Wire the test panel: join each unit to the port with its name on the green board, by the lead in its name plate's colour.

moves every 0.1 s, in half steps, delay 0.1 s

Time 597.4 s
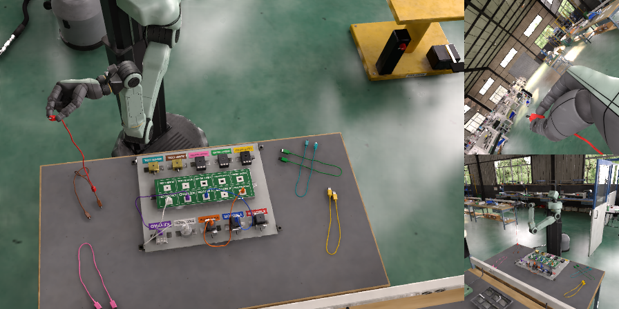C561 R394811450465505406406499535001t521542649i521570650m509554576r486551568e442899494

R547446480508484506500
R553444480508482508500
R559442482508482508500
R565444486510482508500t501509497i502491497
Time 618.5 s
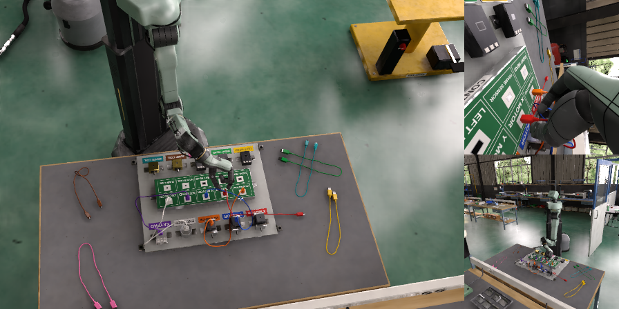C561 R529965470518575437598492518008t520537648i521576649m508552589r486549579e466965567

R524426507518518489500t500498501i500501501m500500501r500500501
R545422488529528483500m500500501r500500501
R563424474535534479500m500500502
R579436465537536477500
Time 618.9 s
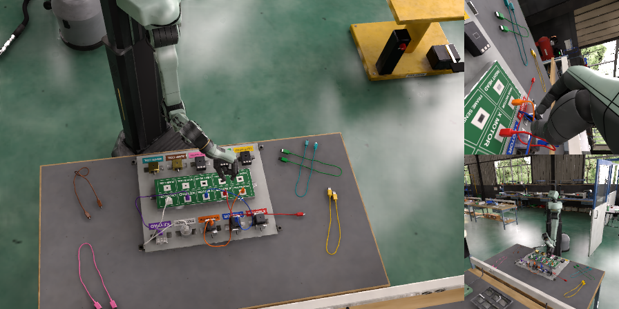C561 R532952473517580443598484507004t520540648i521574649m508553589r486548579e471963559

R590452461537536475500t500499500
R594470460535536475500
R596482460535538475500
R598496460535538475500
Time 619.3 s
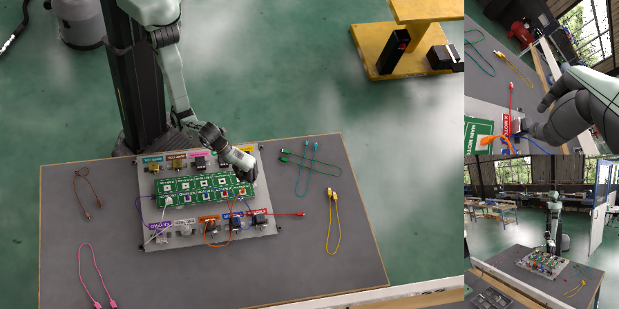C561 R553940465519592465590469469011t520535649i521578650m508553590r486548579e483955544

R598510458535536475500
R596526460535536475500
R590538461533538475500
R583552463533538473500
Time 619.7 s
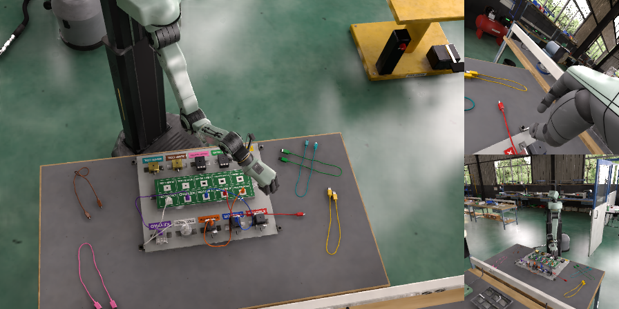C561 R575941457529595486571469436011t520534649i521578650m508553590r486548579e495947538

R577564467535538473500
R565580470535538475500
R551592476533538475500
R535598481533536477500
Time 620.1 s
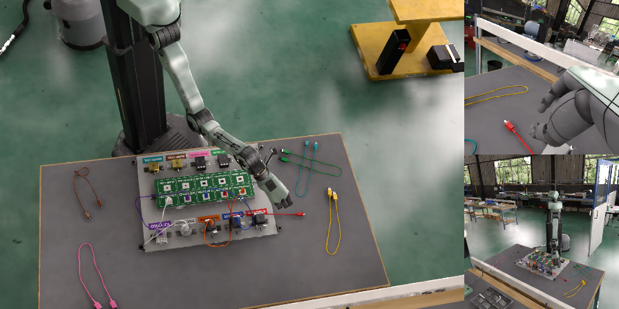C561 R593954450544590502544480412012t520534649i521578650m508553590r486548579e501943536

R522596489531534479500
R510576494523526483500
R502552498514518489500
R498528498
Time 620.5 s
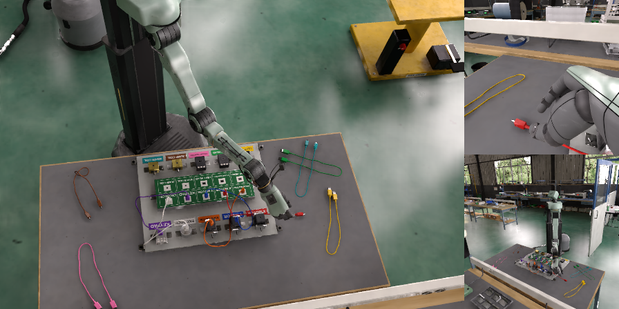C561 R600971448557581509521496402012t520534649i521578650m508553590r486548579e503943537

hold
R498502500500500500500
hold
hold
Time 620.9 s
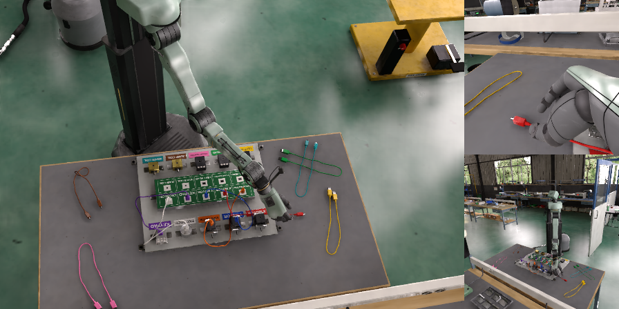C561 R600976447561579510516500401012t520534649i521578650m508553590r486548579e502943537

R506504502
R514508503500502500500
R524514503500504500500
R530520505500504500500
R534520505500504500500
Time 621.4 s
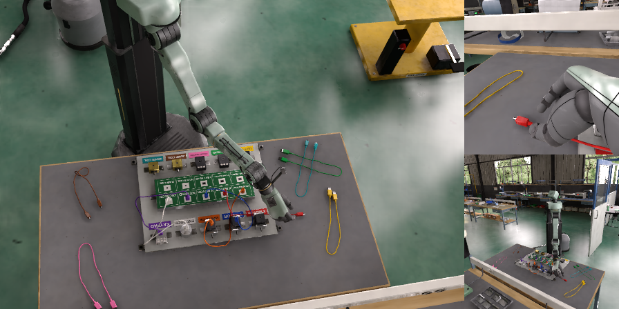C561 R603978448561579509514500401012t520534649i521578650m508553590r486548579e504942537

R532518505
R526518505500502500500
R516516503
R508508500498502500500
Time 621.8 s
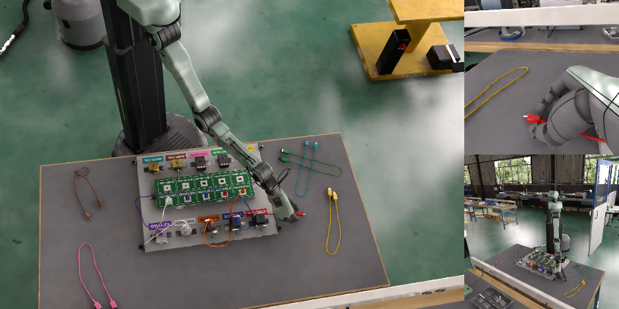C561 R609982449561579508512500401012t520534649i521578650m508553590r486548579e509939537

R502506500
hold
hold
Rt499499500
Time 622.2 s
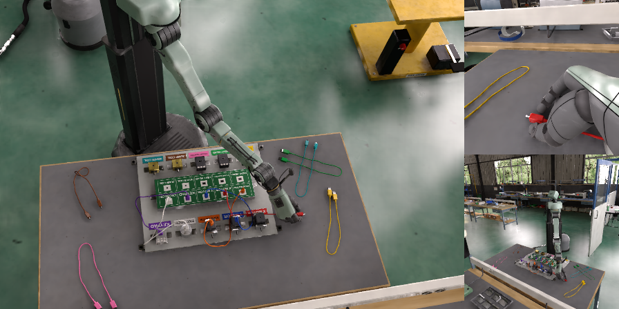C561 R611983449561579507511499401012t520534649i521578650m508553590r486548579e509938537

hold
Rt499502500i500497500
Rt499505500i500494500
Ri500494500
Rt499506500i501493500
Rt499505500i501493500
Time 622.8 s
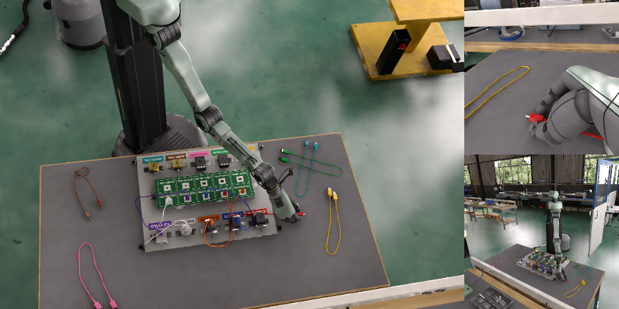C561 R611983449561579507511500401006t521537649i521573651m508553590r486548579e509938537

Rt499506500i501493500
Rt499504499i501496499
Rt499510496i501491496m500500498r500501498
Rt500516494i503486494m500499496r500500496
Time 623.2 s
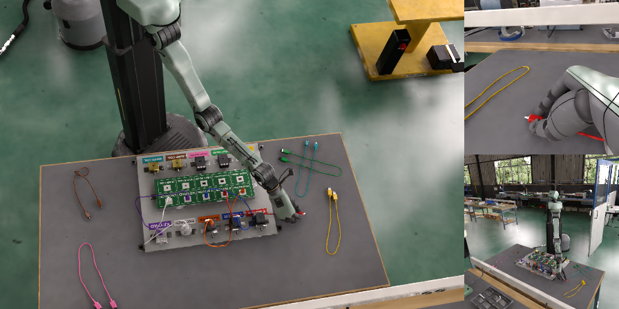C561 R611983449561579507511499401002t521539650i522569651m508553590r486548579e509938537

Rt500517494i503484494
Rm500500496r500500497
Rm500500496r500500497
Rm500500496r500500497
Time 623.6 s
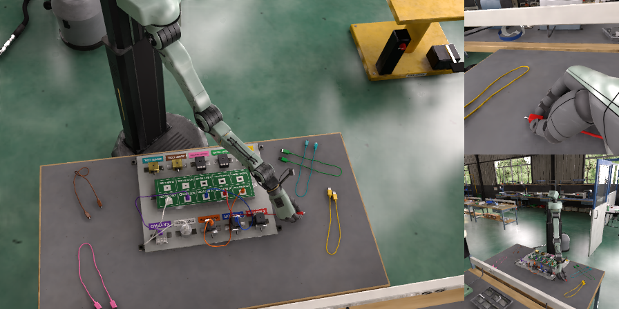C561 R611984449561579507511500401000t521541648i523568650m508552585r486548575e509938537

Rm500500496r500501497
Rm500500496r500501497
hold
R500498500m500501497r500501497
